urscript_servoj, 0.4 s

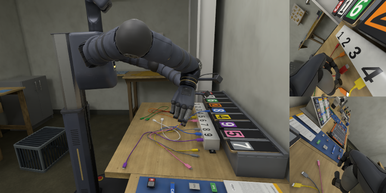R joints 108 64 -124 112 -96 108 -27, 385 -413 147, -18 7 -98, -36 -93 0, 6, tips 17 32 106, 18 62 108, 6 44 74, -10 40 66, -21 39 59. L joints 72 -11 -101 54 -114 110 -39, 502 -22 22, -19 5 -98, -24 -97 0, 0, tips 18 -38 107, 19 -52 108, 6 -45 63, -11 -43 56, -22 -42 51. Torso joints 709. Base. Camera 207 -1006 432, 7 96 -28, 99 -9 -5
servoj([1.8795, 1.1248, -2.1696, 1.9515, -1.6729, 1.8904, -0.4786]) # right
rq_move(238) # right
set_thumb([0.017, 0.032, 0.106]) # right
set_index([0.018, 0.062, 0.108]) # right
set_middle([0.006, 0.044, 0.074]) # right
set_ring([-0.010, 0.040, 0.066]) # right
set_little([-0.021, 0.039, 0.059]) # right
servoj([1.2510, -0.1994, -1.7590, 0.9422, -1.9979, 1.9208, -0.6891]) # left
rq_move(255) # left
set_thumb([0.018, -0.038, 0.107]) # left
set_index([0.019, -0.052, 0.108]) # left
set_middle([0.006, -0.045, 0.063]) # left
set_ring([-0.011, -0.043, 0.056]) # left
set_little([-0.022, -0.042, 0.051]) # left
set_torso([0.709])
set_base([0.000, 0.000, 0.0000])

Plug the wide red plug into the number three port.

rq_move(237) # right
set_thumb([0.017, 0.031, 0.106]) # right
set_middle([0.006, 0.043, 0.074]) # right
set_ring([-0.010, 0.040, 0.065]) # right
set_little([-0.021, 0.040, 0.059]) # right
servoj([1.2566, -0.2139, -1.7633, 0.9009, -2.0011, 1.9078, -0.7152]) # left
set_thumb([0.019, -0.050, 0.099]) # left
set_index([0.022, -0.040, 0.099]) # left
set_middle([0.006, -0.046, 0.061]) # left
set_ring([-0.010, -0.044, 0.055]) # left
set_little([-0.022, -0.043, 0.049]) # left
set_base([0.000, 0.000, 0.0001])
